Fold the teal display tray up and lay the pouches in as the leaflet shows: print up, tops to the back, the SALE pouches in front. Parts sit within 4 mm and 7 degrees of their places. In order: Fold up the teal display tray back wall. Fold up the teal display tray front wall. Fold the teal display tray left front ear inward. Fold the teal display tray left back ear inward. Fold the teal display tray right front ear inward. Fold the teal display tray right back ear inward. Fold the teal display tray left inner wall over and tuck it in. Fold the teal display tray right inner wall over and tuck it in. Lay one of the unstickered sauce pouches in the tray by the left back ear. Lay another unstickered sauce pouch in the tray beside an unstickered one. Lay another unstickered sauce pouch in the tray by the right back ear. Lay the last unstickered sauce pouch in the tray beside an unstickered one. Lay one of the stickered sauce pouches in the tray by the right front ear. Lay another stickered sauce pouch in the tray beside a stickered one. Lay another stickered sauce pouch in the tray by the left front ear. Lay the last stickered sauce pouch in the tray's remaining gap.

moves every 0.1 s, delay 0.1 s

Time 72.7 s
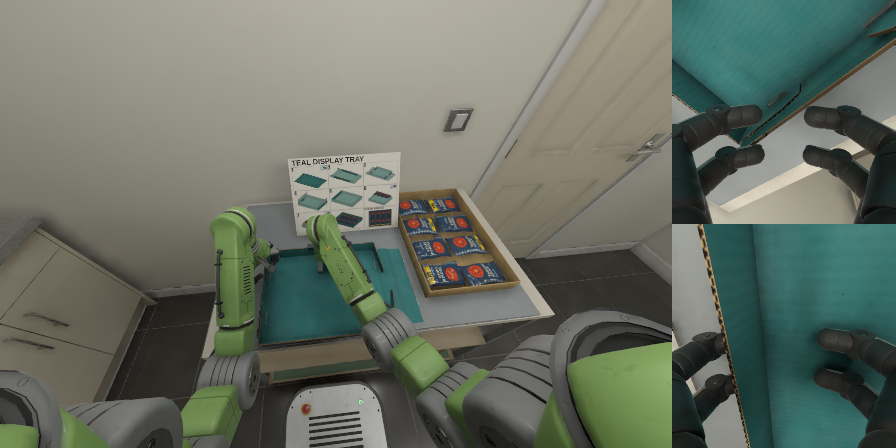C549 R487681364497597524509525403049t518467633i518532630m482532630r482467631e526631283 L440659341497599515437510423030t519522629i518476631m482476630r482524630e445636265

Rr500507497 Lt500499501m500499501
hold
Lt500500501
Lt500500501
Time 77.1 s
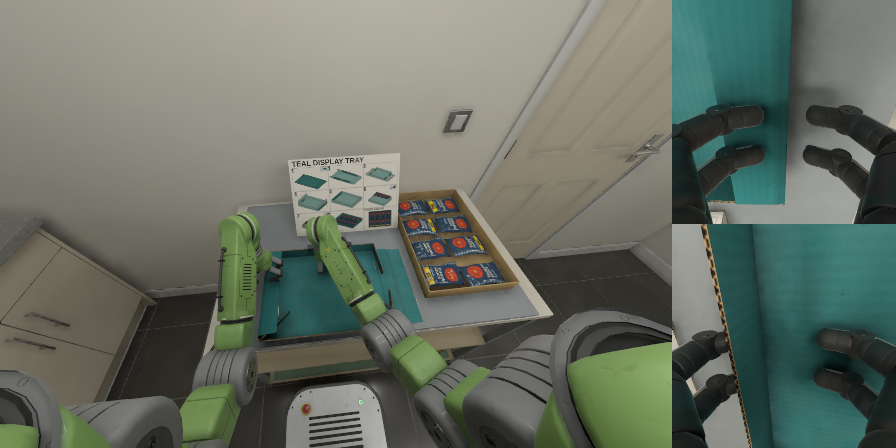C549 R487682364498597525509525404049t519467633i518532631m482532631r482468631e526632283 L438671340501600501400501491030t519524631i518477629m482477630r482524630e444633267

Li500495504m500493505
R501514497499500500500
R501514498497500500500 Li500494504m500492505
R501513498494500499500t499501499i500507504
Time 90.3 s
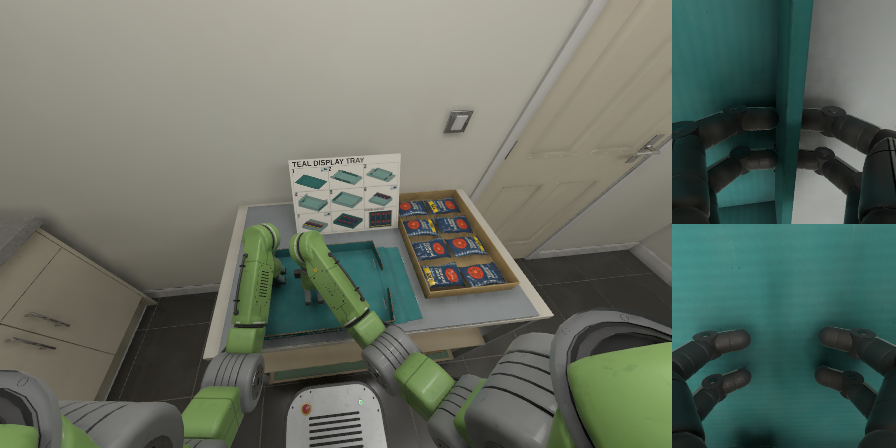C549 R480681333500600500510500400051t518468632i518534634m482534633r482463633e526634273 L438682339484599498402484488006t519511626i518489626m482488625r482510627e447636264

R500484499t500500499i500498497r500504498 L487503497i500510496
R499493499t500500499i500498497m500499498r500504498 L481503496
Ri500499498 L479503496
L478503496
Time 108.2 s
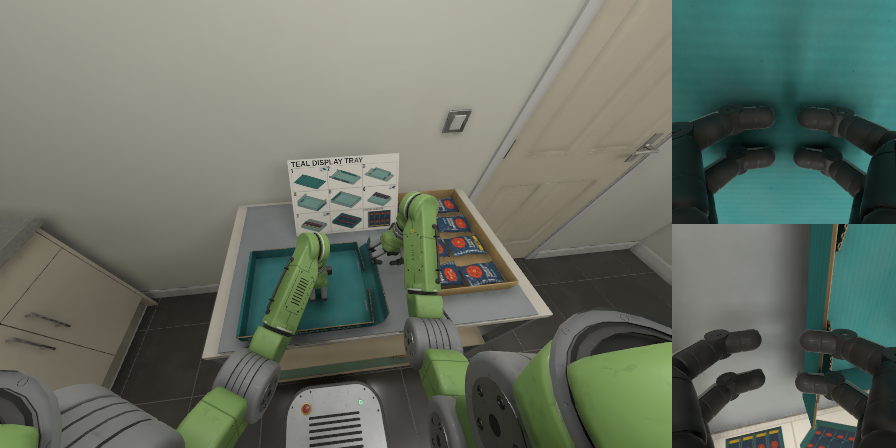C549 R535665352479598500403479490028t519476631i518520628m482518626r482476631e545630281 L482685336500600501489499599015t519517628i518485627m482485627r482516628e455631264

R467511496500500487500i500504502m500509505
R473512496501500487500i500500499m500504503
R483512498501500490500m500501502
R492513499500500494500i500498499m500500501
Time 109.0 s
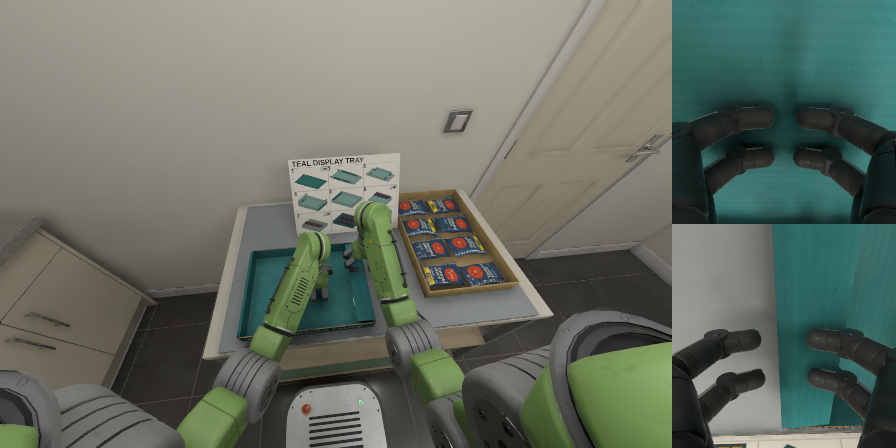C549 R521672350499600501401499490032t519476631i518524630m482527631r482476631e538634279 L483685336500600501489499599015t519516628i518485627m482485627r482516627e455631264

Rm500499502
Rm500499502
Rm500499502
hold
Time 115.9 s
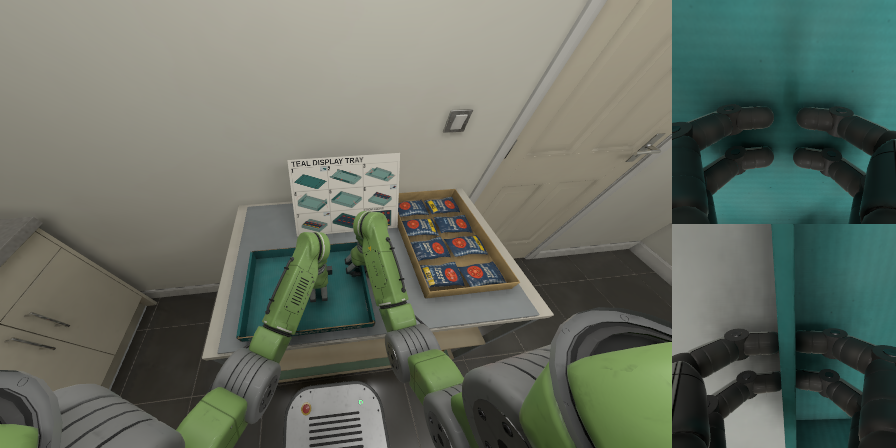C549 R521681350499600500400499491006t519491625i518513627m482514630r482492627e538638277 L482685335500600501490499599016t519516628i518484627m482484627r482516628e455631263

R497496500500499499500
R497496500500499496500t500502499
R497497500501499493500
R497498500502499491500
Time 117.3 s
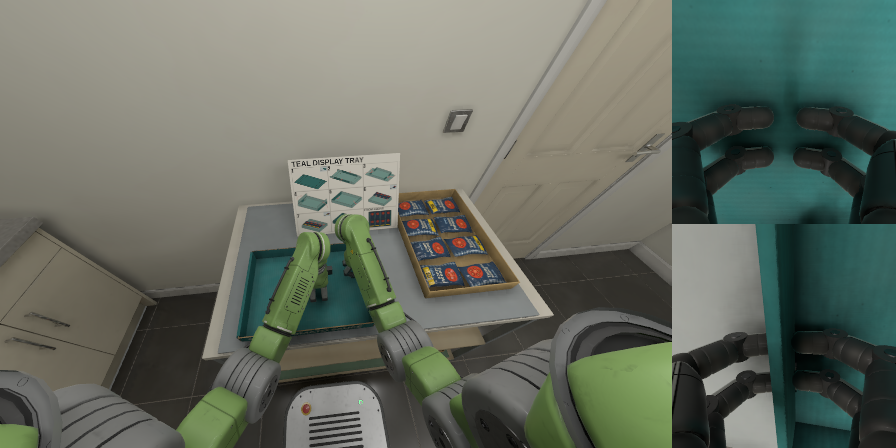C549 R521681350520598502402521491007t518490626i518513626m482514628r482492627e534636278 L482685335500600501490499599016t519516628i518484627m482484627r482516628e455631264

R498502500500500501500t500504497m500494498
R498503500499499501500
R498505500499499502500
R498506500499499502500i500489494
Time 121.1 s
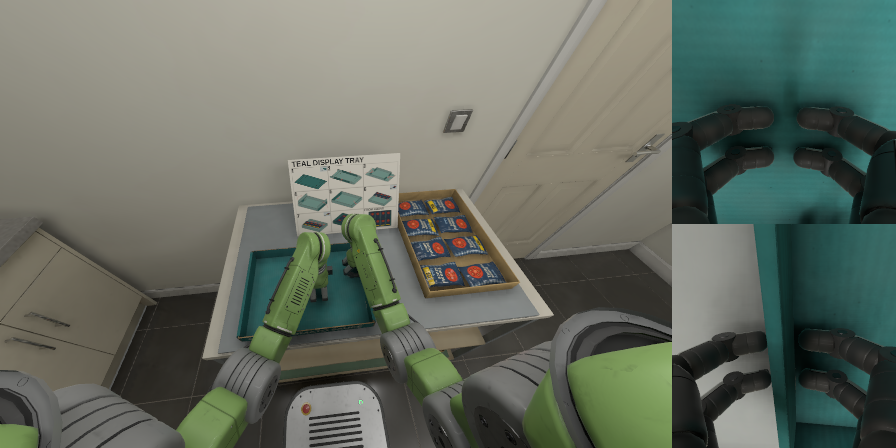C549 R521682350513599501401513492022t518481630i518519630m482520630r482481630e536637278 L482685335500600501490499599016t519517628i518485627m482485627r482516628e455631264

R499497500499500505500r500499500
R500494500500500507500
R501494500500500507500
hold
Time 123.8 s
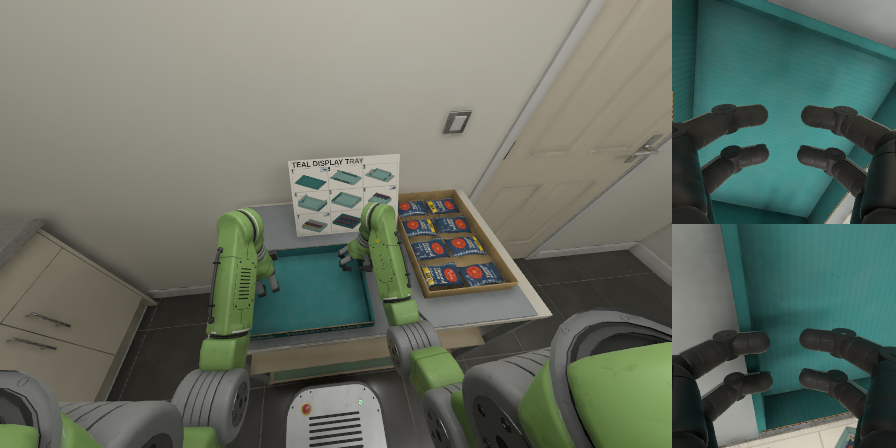C549 R513673350481598499402481491021t519483627i518520630m482520630r482482628e539636280 L443657329501600500457500590024t519520631i518480631m482480631r482519630e446618256

R504486499500500493500r500496504 L438496495499460501500
R512477500501500492500t500497503r500497503 L438496494499460501500
R519473500501500492500t500501499r500500499 L438495492500459501500
R517481499500500495500t501502498r500501498 L440494492500460502500
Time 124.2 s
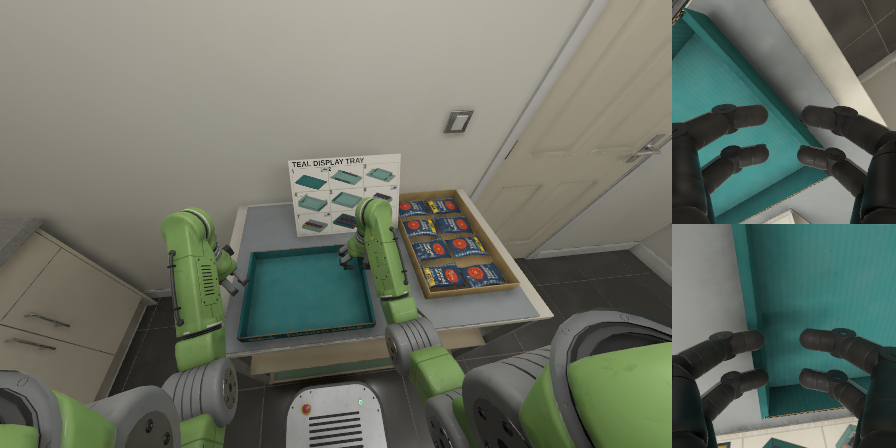C550 R516667349490600499401490491026t518478633i518520630m482520630r482478632e538632279 L417655326501600500414501551024t519520631i518480631m482480631r482519630e441618257

R510491499r500502498 L443494493500462502500
L454496495500470501500
L467498497500479501500
L483498497499489501500
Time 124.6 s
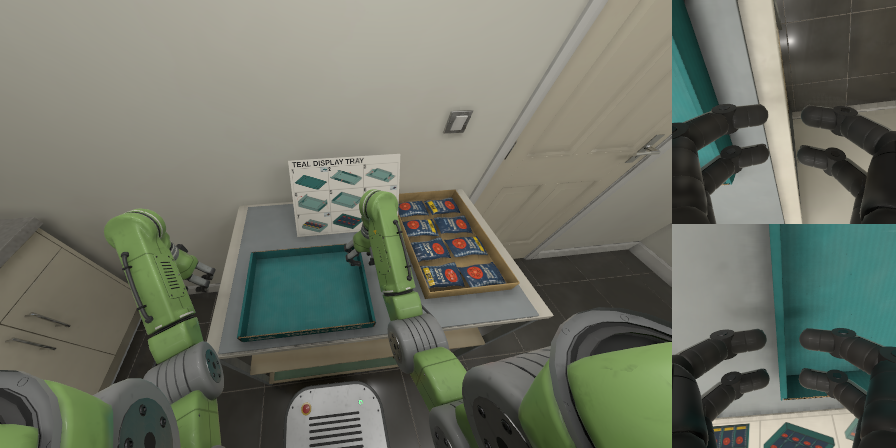C549 R520662350494600499401494491024t519480631i518520630m482520630r482480631e539628280 L394653324501600500400501501024t519520631i518480631m482480631r482519630e432618263

R501499499 L495498498500496501500
hold
hold
hold
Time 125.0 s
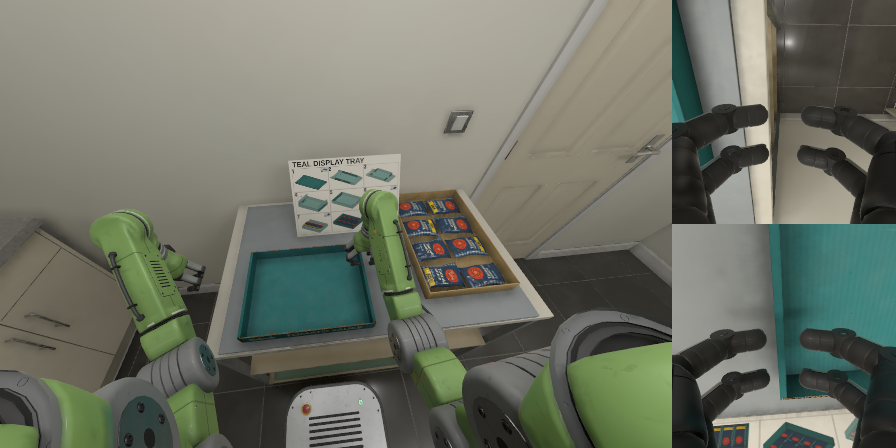C550 R520662349495600499401495491024t519480631i518520630m482520630r482480631e539628279 L390653323500600500400500491024t519520631i518480631m482480631r482519630e430618264

hold
L501500500
R501499499
R501499498 L501500499
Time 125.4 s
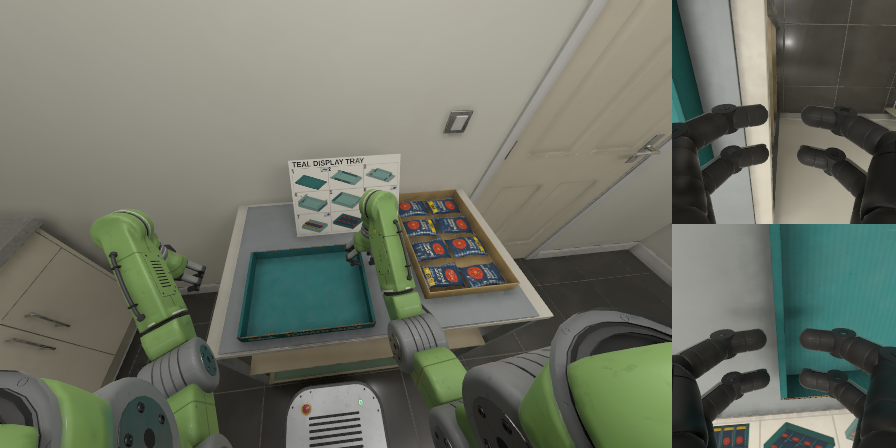C549 R520662350495600499401494491024t519480631i518520630m482520630r482480631e539628280 L390653323500600500400500491024t519520631i518480631m482480631r482519630e430618264

hold
hold
hold
Rt500498502i500502502m500502503r500498502 L501500499
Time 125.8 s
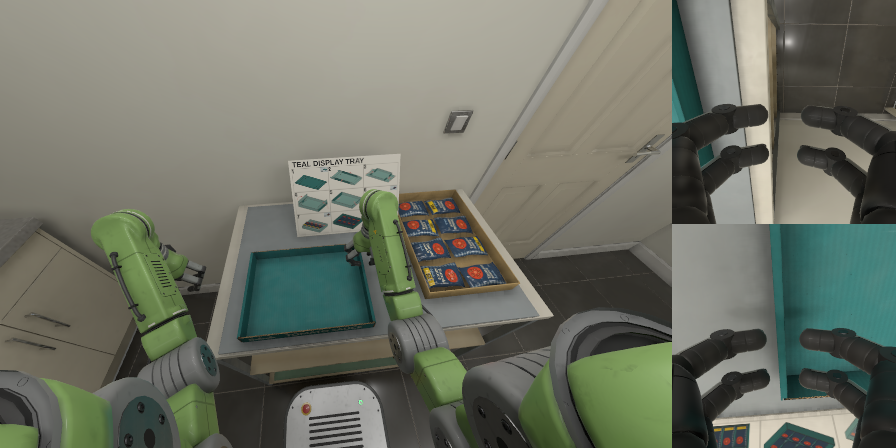C549 R520662349495600499401494491024t519480631i518520630m482520630r482480631e539628279 L390653323500600500400500491024t519520631i518480631m482480631r482519630e430618264

Rt500487510i500514511m500513511r500487511
Rt500470516i500533517m500533517r500467517
Rt500458514i500542514m500542514r500458514
Rt500463506i500537506m500537506r500463506
Rt500476500i500525500m500525500r500474499
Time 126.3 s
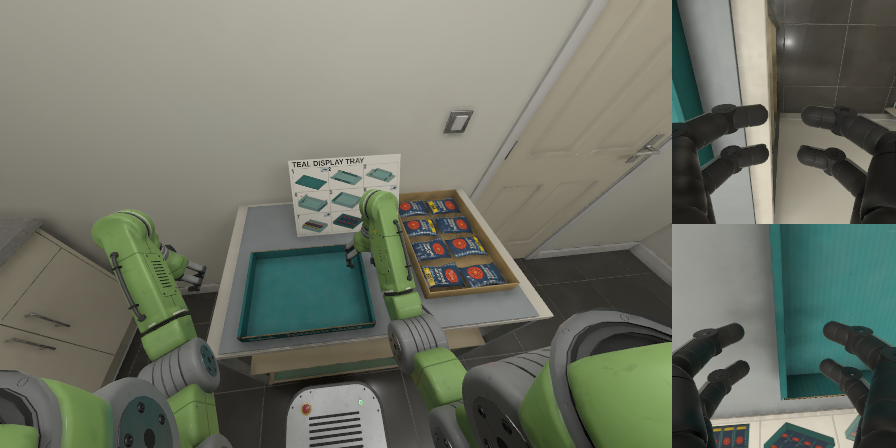C549 R520662349495600499401494491080t519452647i518548647m482548647r482452647e539628279 L390653323500600500400500491024t519520631i518480631m482480631r482519630e430618264

Rt500487498i500513498m500513498
Ri500506499
hold
hold
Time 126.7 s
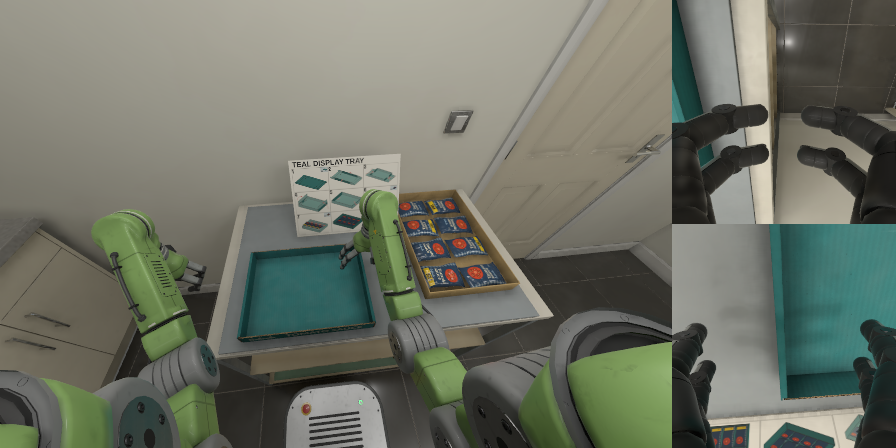C549 R520662349495600499401494491126t519427647i518573647m482573647r482426647e539628279 L390653323500600500400500491024t519520631i518480631m482480631r482519630e430618264

R510496502500506499500t499510500i500494500m500494500r500506500
R522493506500514499500t499513500i500488500m500488500r500512500
R537493511500524499500t500512500i500489500m500488500r500512500e510490506 Le500501501
R548494516500532499500t500508500i500489500m500489500r500511500
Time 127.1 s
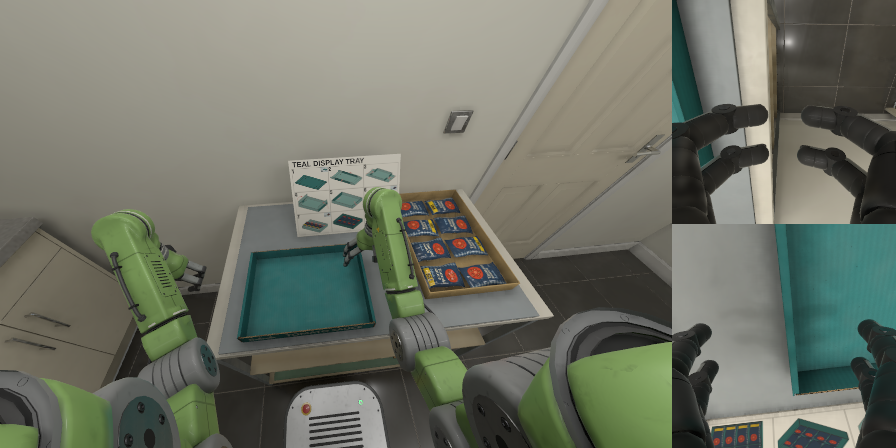C549 R525661351495600500400495501118t518434647i518568647m482568647r482432647e540627280 L390653323500600500400500491024t519520631i518480631m482480631r482519630e430618264

R555496518500537499500t500506500i500489500m500489500r500511500
R557499518500538498500t500505500i500490500m500495500r500504500
R556499518500538498500t500505500i500496500m500495500r500504500
R556499518500539498500t500501500m500498500
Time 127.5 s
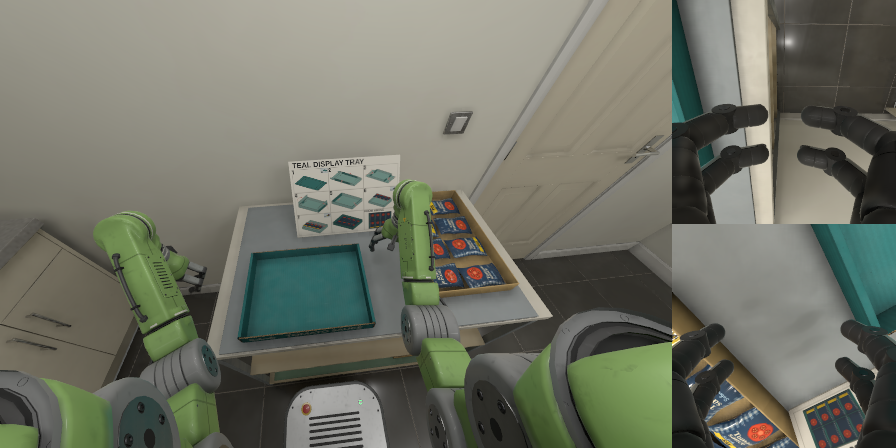C549 R546661358497600501413497550095t518444647i518554647m482555647r482445647e546626286 L390654323500600500400500491024t519520631i518480631m482480631r482519630e430619264

R556499518500539498500t500504501i500487500m500485500r500515500
R555499518500538498500t500498500i500499500m500498500r500501500
R552503516500535499500t500502500i500500499m500499500r500501500
R545507514500530499500t500502499m500505499
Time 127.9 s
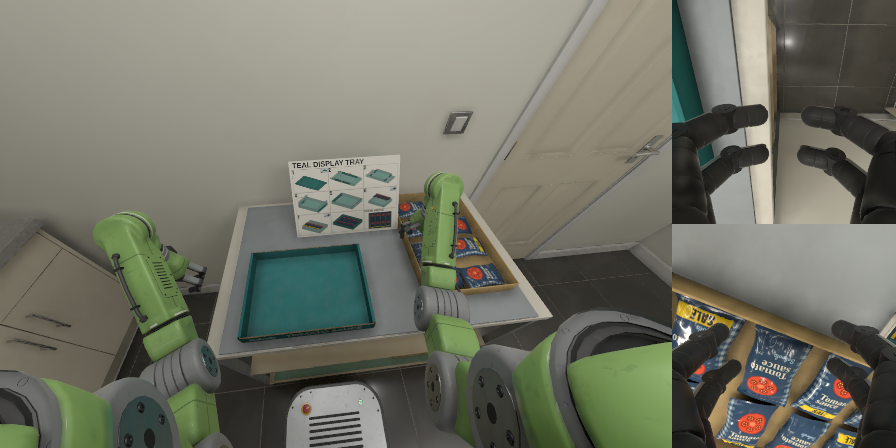C549 R570661366499600500455499589084t518447647i518547647m482546647r482453647e555625295 L390654323500600500400500491024t519520631i518480631m482480631r482519630e430619264

R533509510500522499500m500503500
R520508506500514499500i500501500m500502500
R508504502501506499500
hold
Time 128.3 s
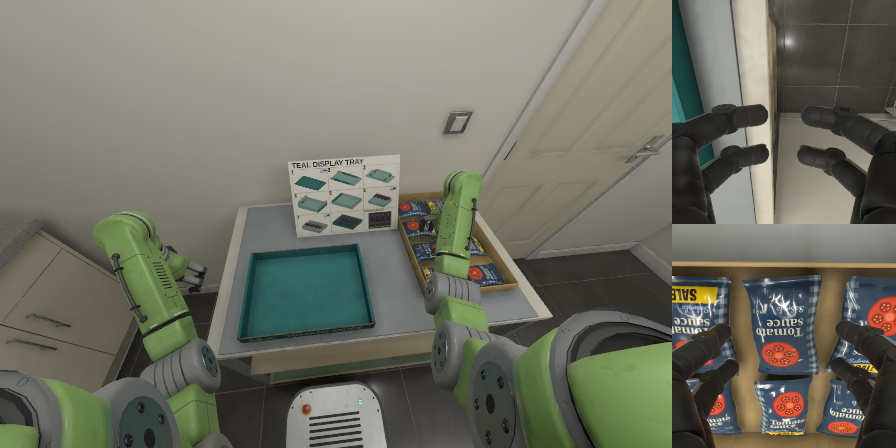C550 R585665371500600499488501599087t518449647i518551646m482551647r482449647e562625301 L390654323500600500400500491024t519520631i518480631m482480631r482519630e430619263

hold
hold
R500499499500500500500
R500500499
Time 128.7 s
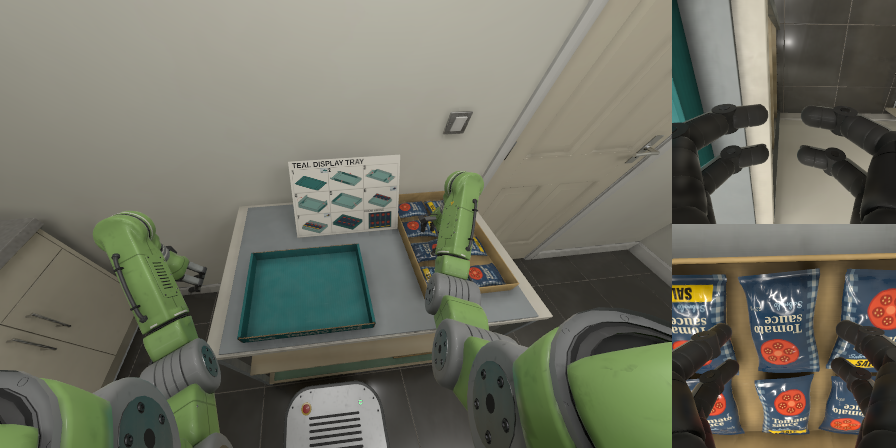C549 R586665371500600500489500599087t518449647i518552646m482552647r482449647e563625301 L390654323500600500400500491024t519520631i518480631m482480631r482519630e430619263

R501502499500499500500e501506503
R503507499500497500500e501507502
R504513500500496500500
R503518500500496500500
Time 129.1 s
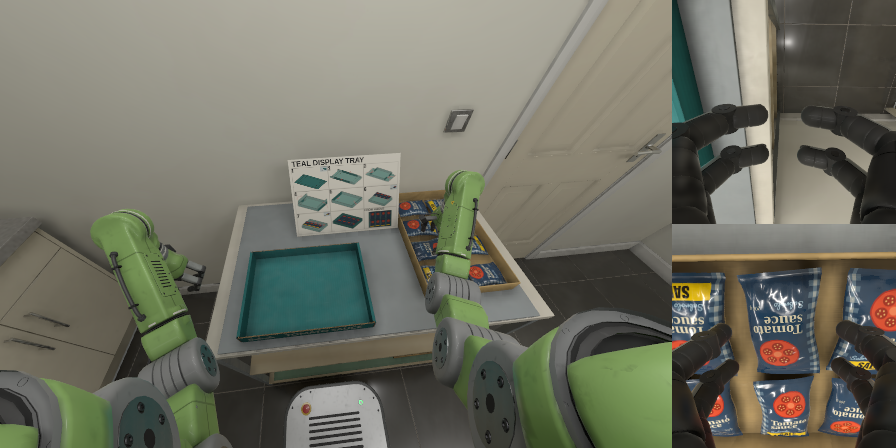C550 R586665371500600500487500599087t518449647i518552646m482552647r482449647e563625301 L390652323500600500400500491024t519520631i518480631m482480631r482519630e430618263

R502523499500497500500
R502522499
R500519498
R499514498
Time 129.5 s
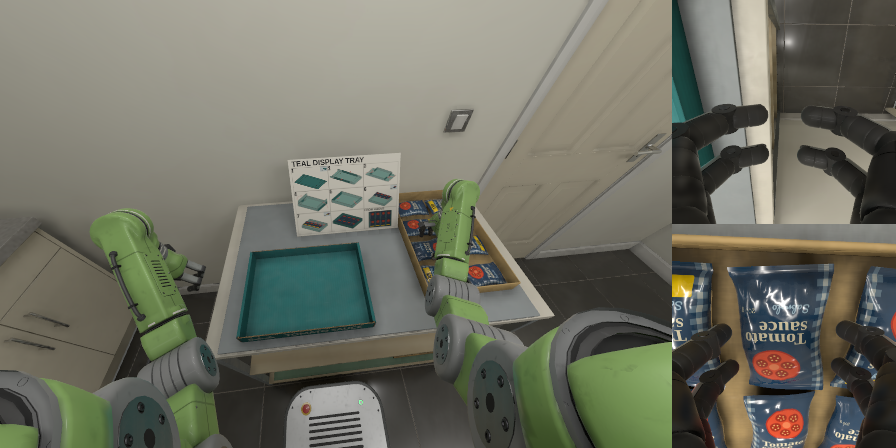C550 R587674372500600499483501599087t518449646i518552646m482552647r482449647e563627301 L390652323500600500400500491024t519520631i518480631m482480631r482519630e430618263

R499508499
R500502499
hold
hold
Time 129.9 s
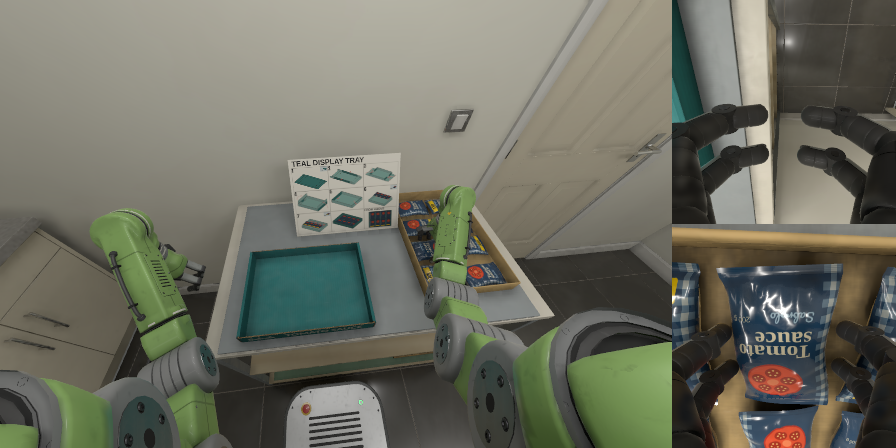C550 R587678372500600500483500599087t518449646i518552646m482552647r482449647e563629300 L390652323500600500400500491024t519520631i518480631m482480631r482519630e430618263

hold
hold
R500499498
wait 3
Rt500506500i500494500m500495500r500505500
Rt500512500i500488500m500489500r500510500
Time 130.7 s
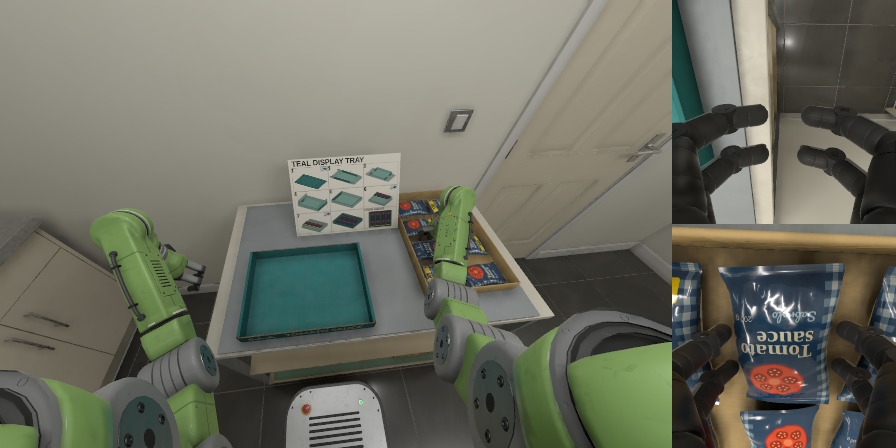C550 R587678371500600500483500599087t518449646i518552646m482552647r482449647e563629299 L390652323500600500400500491024t519520631i518480631m482480631r482519630e430618264

Ri500488500m500488500r500511500
Rt500508500i500488500m500488500r500511500
Rt500506500i500488500m500488500r500511500
Rm500489500r500511500
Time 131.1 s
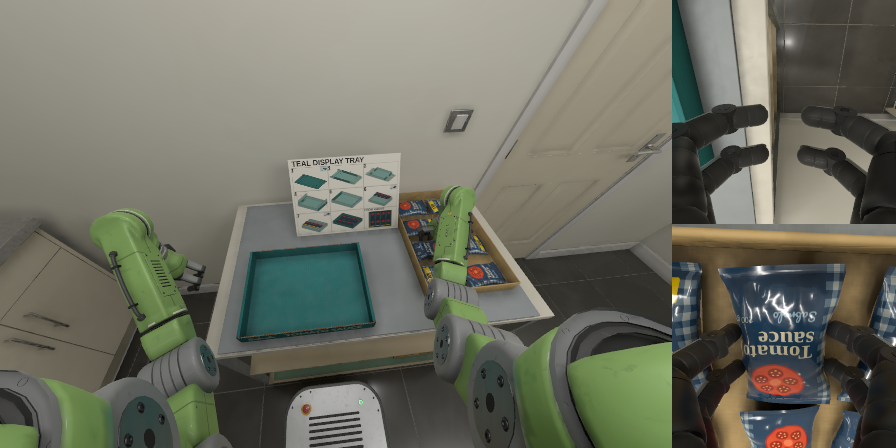C550 R587678371500600500483500599070t518457647i518543647m482544647r482456647e563629299 L390652323500600500400500491024t519520631i518480631m482480631r482519630e430618264

Rt500510500i500500499m500501500r500499500
Rt500505499i500493499m500493499r500507499
Rt500511498i500484497m500484497r500516497
Rt500514497i500475495m500475495r500525495
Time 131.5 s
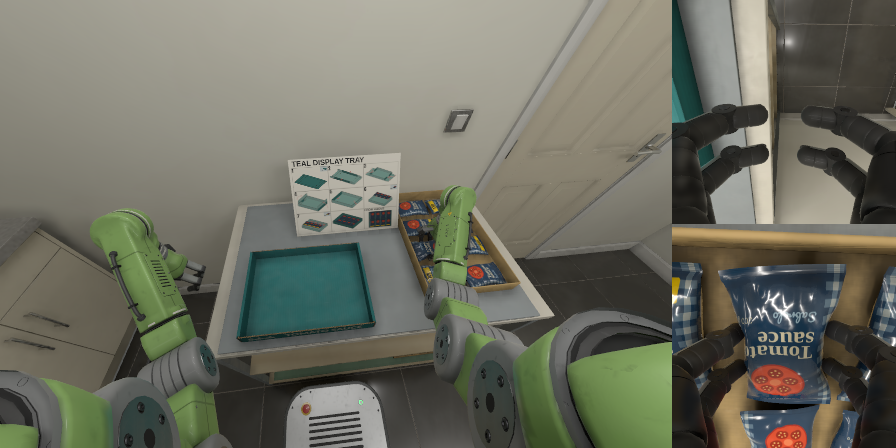C550 R587678371500600500483500599065t518460647i518541646m482542647r482458647e563629300 L390652323500600500400500491024t519520631i518480631m482480631r482519630e430618264

Rt500515498i500476496m500476496
Rt500516497i500478496m500479496r500522496
R500499499t500515497i500481496m500481496r500518496
R500495499t500512498i500486497m500486497r500514497
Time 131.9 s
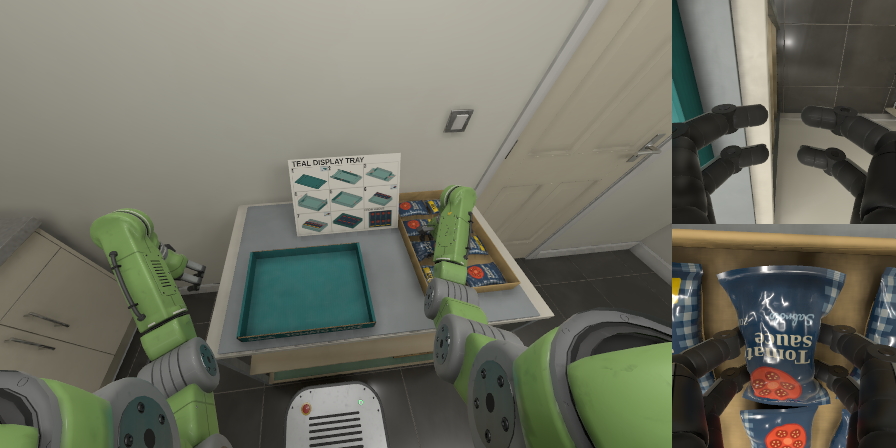C549 R587677372500600500483500599040t518470645i518526645m482527645r482473645e563629300 L390653323500600500400500491024t519520631i518480631m482480631r482519630e430618264

R500484499t500507500i500491499m500491499r500508499
R499471498t500505500i500494500m500495500r500505500
R490464497501497500500t500504500i500496500m500497500r500503500
R475466495501493500500t500504500i500496500m500497500r500503500
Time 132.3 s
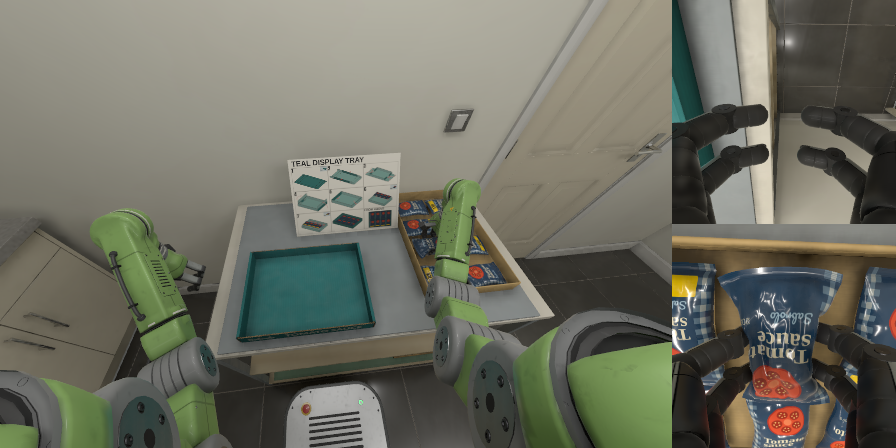C550 R587670371500600500483500599039t518471646i518526646m482527646r482473646e563627300 L390652323500600500400500491024t519520631i518480631m482480631r482519630e430618263

R458474493501488501500t500503500i500496500m500497500r500503500
R444485490501484501500i500497499m500497499r500503499
R435492488501481501500t500503499m500497499r500503499
R432496488501481501500i500497499r500503499
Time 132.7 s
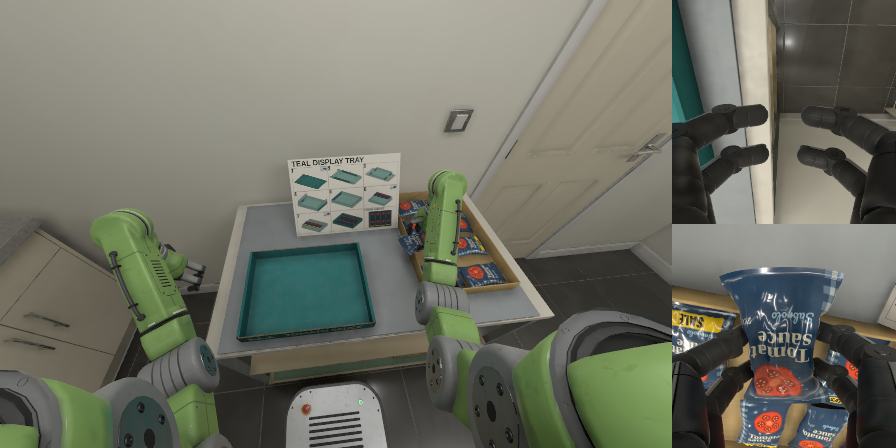C550 R568661368500600503464497593044t518469647i518529647m482530647r482470647e556627297 L390652323500600500400500491024t519520631i518480631m482480631r482519630e430618263

R432498488501481501500r500503499
R433499487501480502500m500496499
R433500487501480503500
R433500488501481503500r500503499
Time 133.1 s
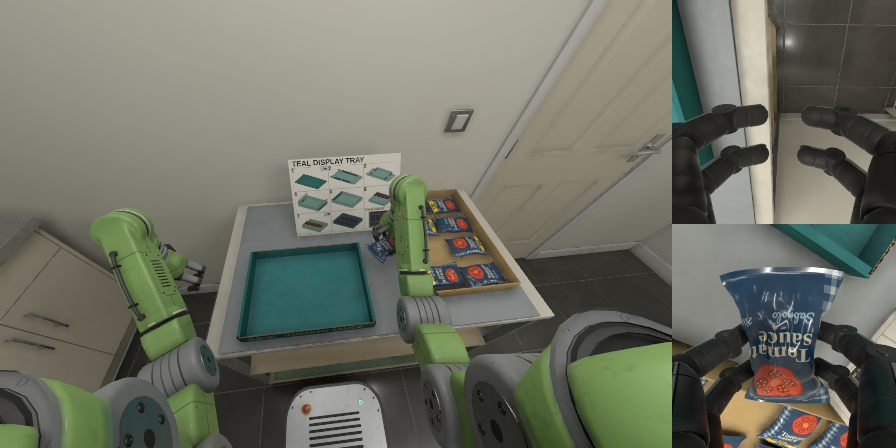C550 R539660364497600504439495579046t518468647i518530647m482531647r482469647e545629291 L390653323500600500400500491024t519520631i518480631m482480631r482519630e430618264

R433499488502481502500i500496499
R433498488502481502500
R433499488501481503500
R434499488501481503500
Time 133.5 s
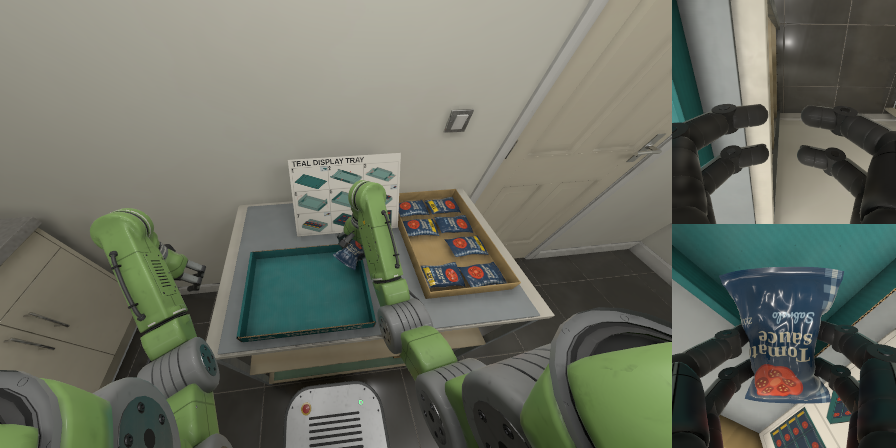C550 R510661359494600505420492559046t518468647i518531647m482532647r482468647e535630288 L390653323500600500400500491024t519520631i518480631m482480631r482519630e430618264

R434498488501480503500r500504500
R434498488501480503500t500503500m500496500
R434498488501481503500
R434498488501481504500
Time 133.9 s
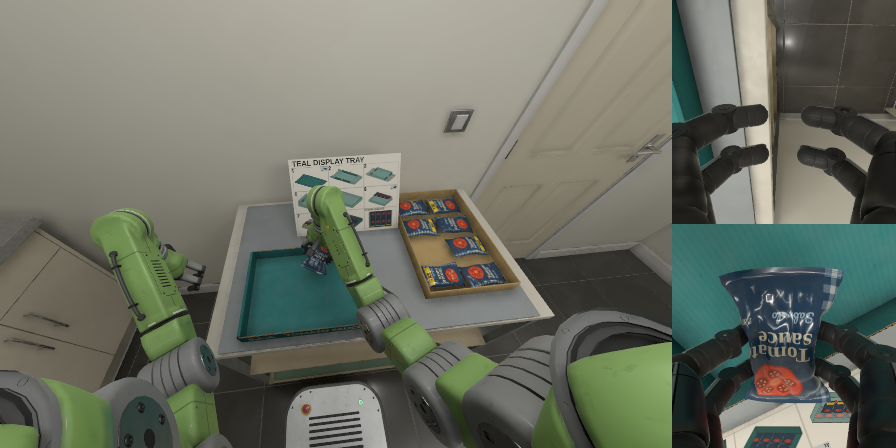C550 R482661354490599504406489534047t518468647i518531647m482532647r482468647e524630290 L390653323500600500400500491024t519520631i518480631m482480631r482519630e430618264

R435499488500481504500t500504499
R437500488500482503500
R443503489501483503500
R448508490501485504500
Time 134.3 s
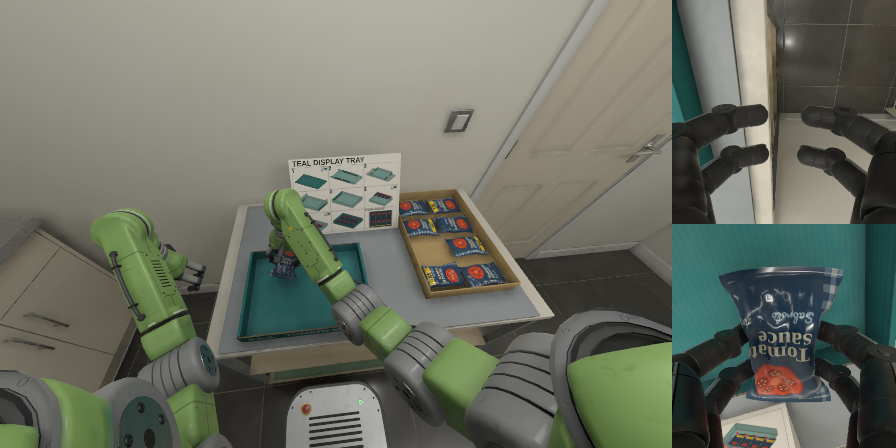C550 R454662350486599500401486507047t518468647i518531647m482532647r482468647e511625292 L390653323500600500400500491024t519520631i518480631m482480631r482519630e431618263

R459510493500488503500
R471507495500492503500
R484503497501495502500
R495501498
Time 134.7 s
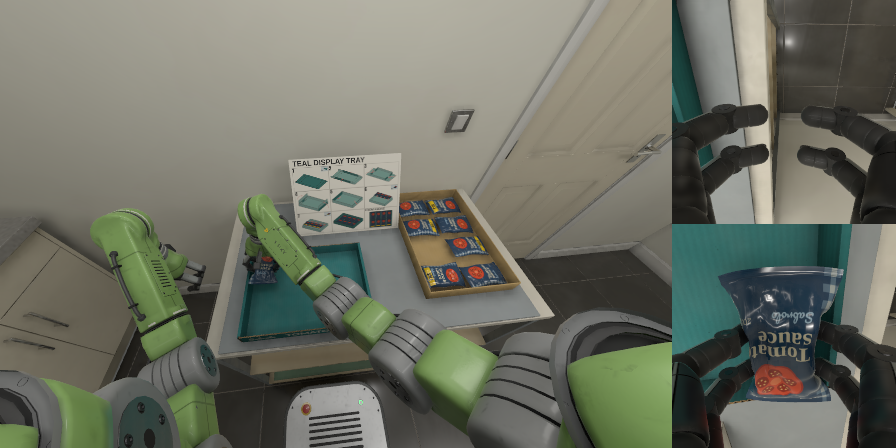C550 R438666347484599498402484491047t518468647i518531647m482532647r482468647e501619294 L390653323500600500400500491024t519520631i518480631m482480631r482519630e431618263

hold
hold
R501498500500500501500
hold
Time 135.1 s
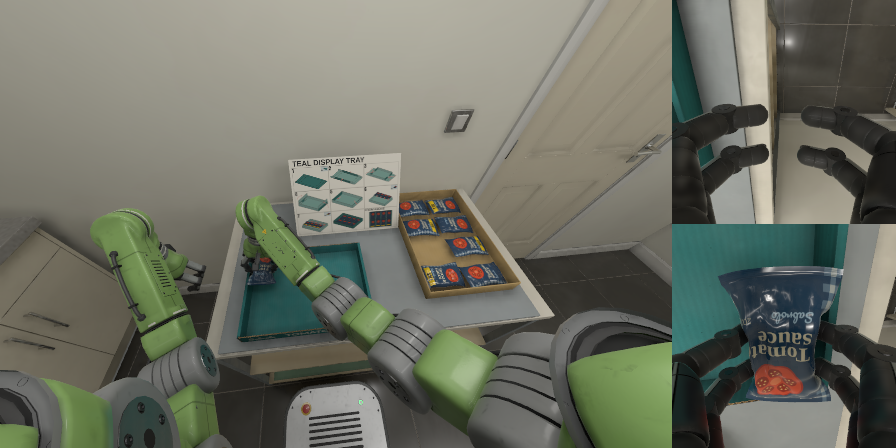C550 R437666347483599498402483490047t518468647i518531647m482532647r482468647e500619294 L390653323500600500400500491024t519520631i518480631m482480631r482519630e431618263

hold
hold
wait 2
R502503499
R503508498
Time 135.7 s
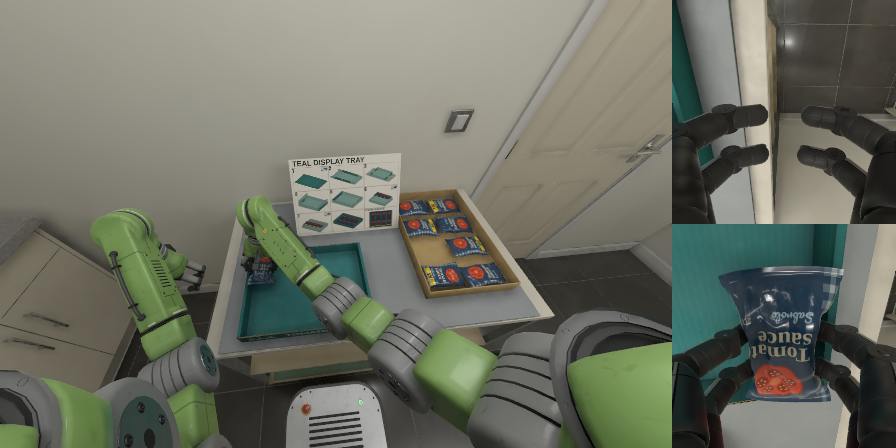C550 R437666347483599498402483490047t518468647i518531647m482532647r482468647e501619294 L390653323500600500400500491024t519520631i518480631m482480631r482519630e431618263

R504514498
R503516499
R503516499
R502513499
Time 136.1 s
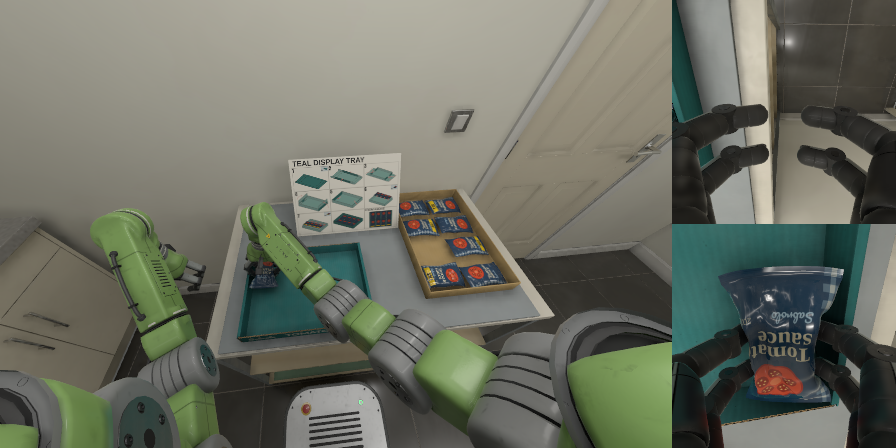C550 R437673347483599498402483490047t518468647i518531647m482532647r482468647e502621293 L390653323500600500400500491024t519520631i518480631m482480631r482519630e431618263

R502509498
R501505498
hold
R501501499
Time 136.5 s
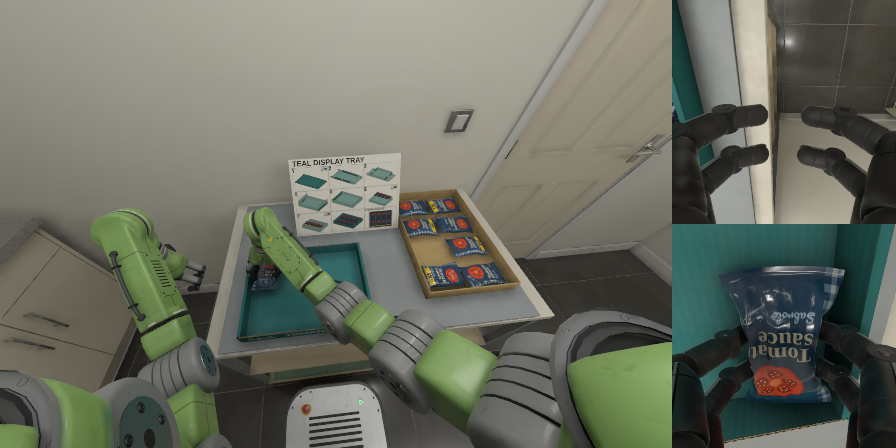C549 R437676347483598498402483490047t518468647i518531647m482532647r482468647e502622293 L390653323500600500400500491024t519520631i518480631m482480631r482519630e431618264

hold
hold
R502501498500499502500m500496499
R503500499500500503500t500499500i500500499m500500499r500499500
R504500499499500505500t500493500i500508500m500507500r500492500
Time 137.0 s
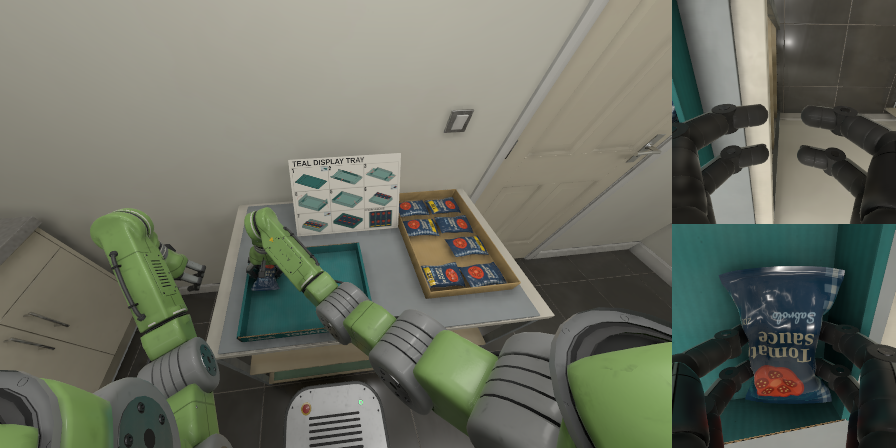C549 R438676347481598498402481489047t518468647i518531647m482532647r482469647e503622293 L390653323500600500400500491024t519520631i518480631m482480631r482519630e431618264

R505499499499500506500t500489500i500512500m500511500r500488500
R505494499499500506500t500490499i500511499m500510499r500489499
R507488499500500505500i500509499m500508499r500492499
R513477500500498503500t500497500i500504500r500496500
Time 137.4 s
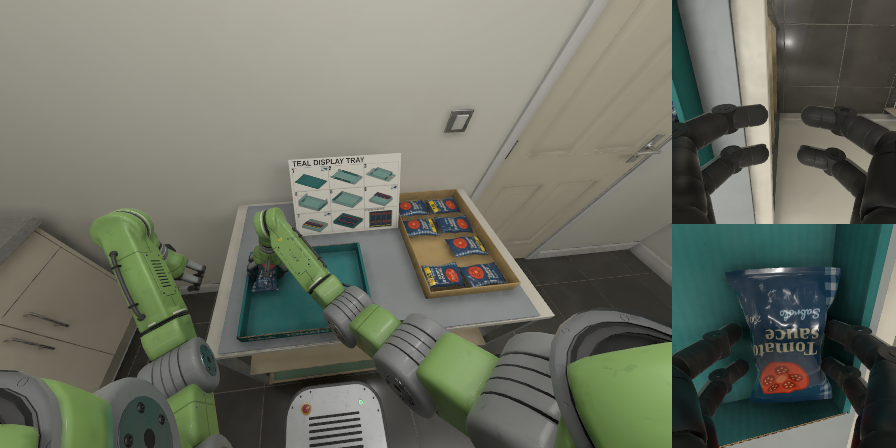C550 R439675347474597497404474490071t518456647i518543647m482543647r482457647e506625292 L390653323500600500400500491024t519520631i518480631m482480631r482519630e431618264

R523469500500496501500i500501500m500501500r500499500
R538470500500492499500t500501500i500499500
R553477500500488497500t500501500m500499500r500501500
R562486500500485497500
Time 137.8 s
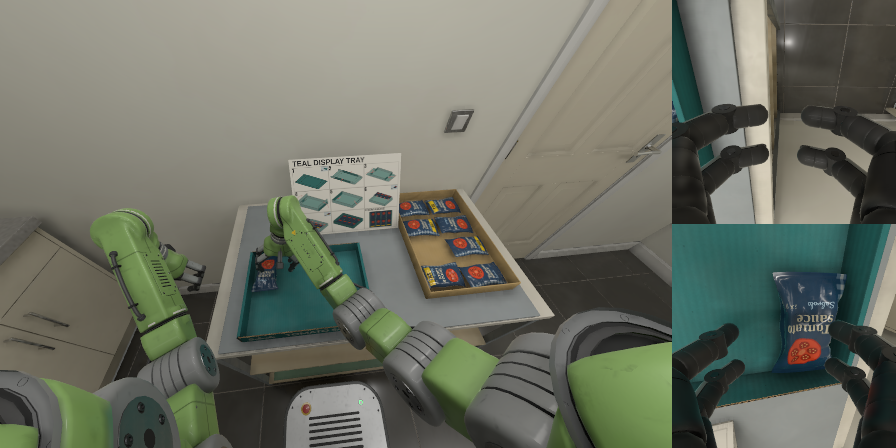C549 R451664347473596496405473482074t518455647i518545646m482545647r482455647e511627291 L390653323500600500400500491024t519520631i518480631m482480631r482519630e431618264

R566492500500484497500
R567497500500484497500
R567499500500483497500
R568500499500483497500
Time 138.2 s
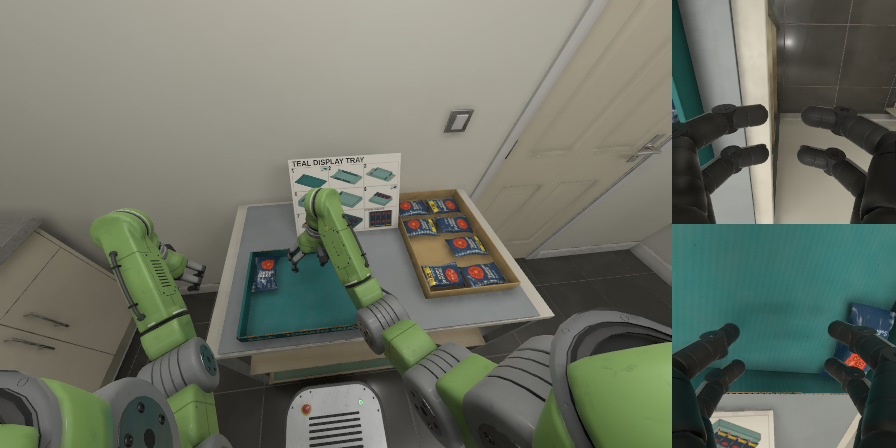C550 R478661347477597492411476460073t518456647i518545646m482545647r482455647e523630289 L390653323500600500400500491024t519520631i518480631m482480631r482519630e430618264

R569500499500483497500
R568500499500483497500
R569500499501483497500
R569500499501483497500
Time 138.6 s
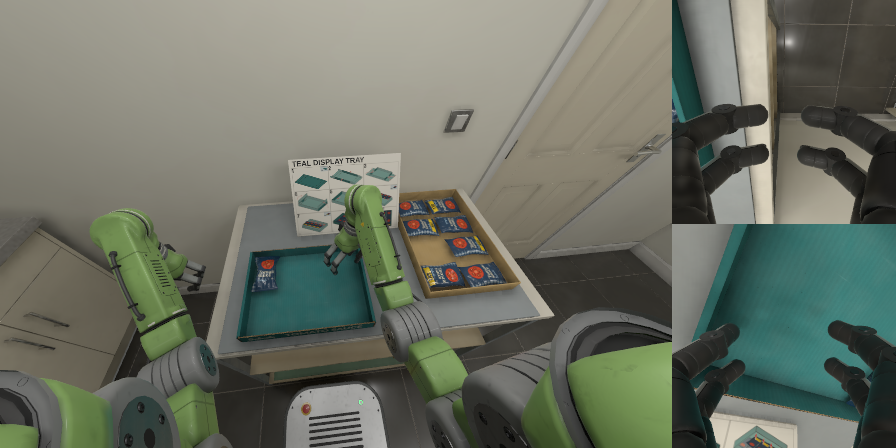C549 R507660347483598488423479439073t518456647i518545646m482545647r482455647e535623284 L390653323500600500400500491024t519520631i518480631m482480631r482519630e430618264

R569500499501484497500
R568500499501484497500
R568500499502483497500
R568500499502483497500
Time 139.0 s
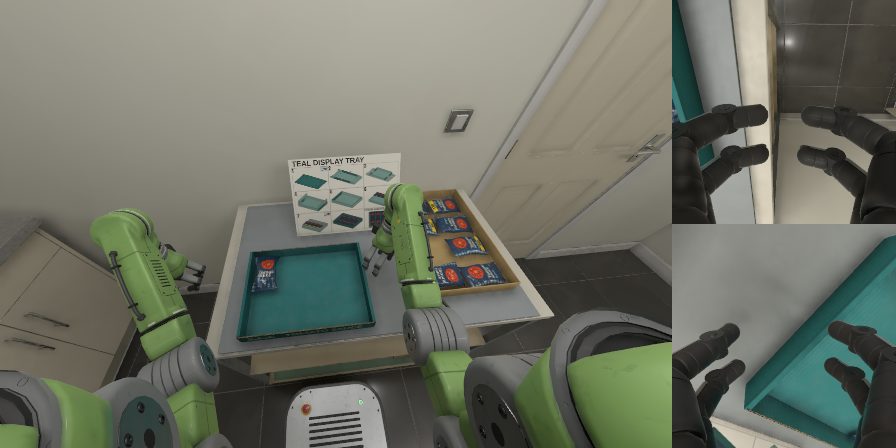C549 R536661347488598487439482422073t518456647i518545646m482545647r482455647e544617280 L390653323500600500400500491024t519520631i518480631m482480631r482519630e430618264

R568500499501483498500
R568500499501483498500
R569500499502484498500
R569500499503484498500
